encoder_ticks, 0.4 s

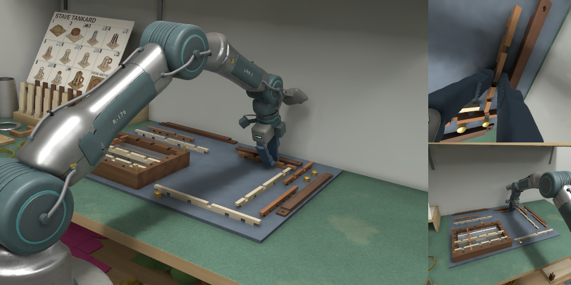R joints 4 53 62 2 43 85, 832 -54 29, 39 0 -92, 92 -1 39, 14. Torso joints 78. Base. Camera -363 -600 506, 80 51 -32, 55 -83 6
2097,2645,2752,2072,2532,3013,14,78,0,0,2048

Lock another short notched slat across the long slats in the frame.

2097,2649,2754,2072,2526,3013,14,78,0,0,2048
